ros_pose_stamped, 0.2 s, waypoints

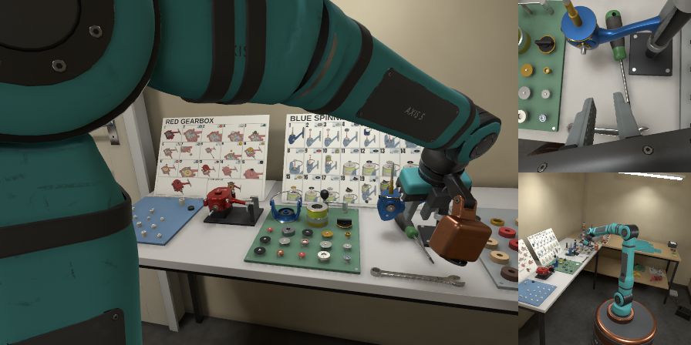R 636 -328 108, 43 14 -89, 29 -96 -1, 24. Base. Camera -18 -216 430, 89 31 -33, 31 -95 -7
pose: {position: {x: 0.6362, y: -0.3279, z: 0.1079}, orientation: {x: -0.962, y: -0.143, z: -0.231, w: 0.038}}
gripper: {position: 0.0242}
base: {forward: 0.0000, left: 0.0000, turn_left: 0.000}

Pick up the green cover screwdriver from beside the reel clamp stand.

pose: {position: {x: 0.6493, y: -0.3550, z: 0.0751}, orientation: {x: -0.962, y: -0.129, z: -0.239, w: 0.034}}
